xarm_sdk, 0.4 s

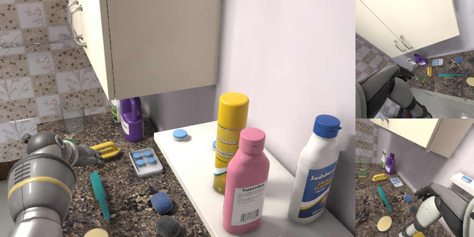R 449 -336 1283, 16 28 -95, 96 -28 8, 81, tips 13 -8 104, 18 86 105, 3 86 105, -10 87 102, -24 85 87. L 431 -20 1550, 0 0 -100, -100 0 0, 81, tips 13 10 103, 18 -89 104, 3 -89 105, -11 -90 102, -24 -88 86. Camera -138 -871 1877, 79 35 -50, 41 -91 1
right.set_servo_cartesian([448.6, -336.3, 1282.7, 175.1, -18.4, 75.4])
right.set_gripper_position(850)
right.move_thumb(12.7, -7.9, 103.7)
right.move_index(17.7, 86.3, 105.2)
right.move_middle(3.4, 86.3, 105.2)
right.move_ring(-10.4, 86.9, 102.2)
right.move_little(-23.5, 84.8, 87.0)
left.set_servo_cartesian([431.0, -20.0, 1550.0, -180.0, 0.0, -90.0])
left.set_gripper_position(850)
left.move_thumb(12.6, 10.3, 103.3)
left.move_index(17.8, -89.0, 104.3)
left.move_middle(3.3, -89.5, 105.3)
left.move_ring(-10.6, -90.1, 102.1)
left.move_little(-23.6, -87.9, 85.7)

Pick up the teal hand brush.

right.set_servo_cartesian([496.3, -313.7, 1195.8, 174.5, -27.2, 68.3])
right.set_gripper_position(770)
right.move_thumb(12.7, -3.3, 104.4)
right.move_index(17.6, 85.3, 105.8)
right.move_middle(3.4, 83.1, 105.2)
right.move_ring(-10.4, 84.3, 102.2)
right.move_little(-23.6, 86.6, 86.5)
left.set_servo_cartesian([431.1, -19.9, 1549.8, -180.0, 0.0, -90.0])
